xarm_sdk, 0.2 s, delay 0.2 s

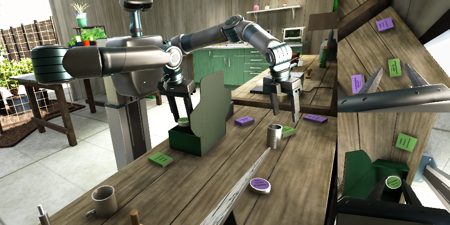R 473 -221 121, -1 25 -97, -100 -2 1, 54. L 772 71 84, 12 23 -97, 88 -47 0, 80. Base. Camera 941 -881 449, -60 73 -34, 79 61 -9
right.set_servo_cartesian([472.6, -220.7, 121.2, 179.6, 14.7, -88.8])
right.set_gripper_position(361)
left.set_servo_cartesian([772.1, 71.0, 83.8, -179.8, -15.0, 62.2])
left.set_gripper_position(531)
base.move(0.0, 0.0, 0.0)

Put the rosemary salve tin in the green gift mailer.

right.set_servo_cartesian([477.1, -202.3, 120.6, 180.1, 15.1, -89.8])
right.set_gripper_position(295)
left.set_servo_cartesian([771.7, 70.5, 83.7, -179.9, -15.1, 62.1])
base.move(-0.1, 0.0, 0.0)
